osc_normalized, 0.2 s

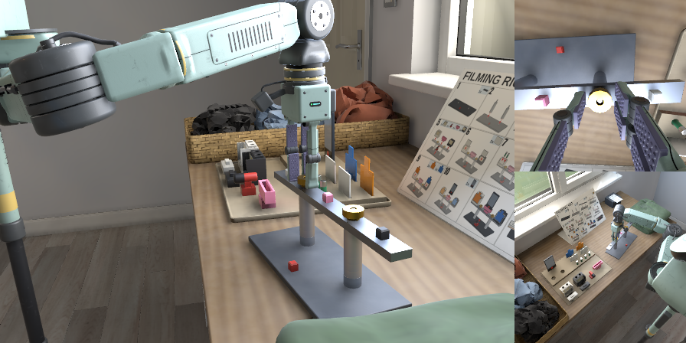R 680 -196 139, 0 0 -100, -9 100 0, 36. Base. Camera 464 -927 376, 17 94 -29, 98 -19 -5

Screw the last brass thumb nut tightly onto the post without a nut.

[0.000, 0.000, 0.000, 0.001, 0.000, -0.104, 0.71, 0.000, 0.000, 0.000]
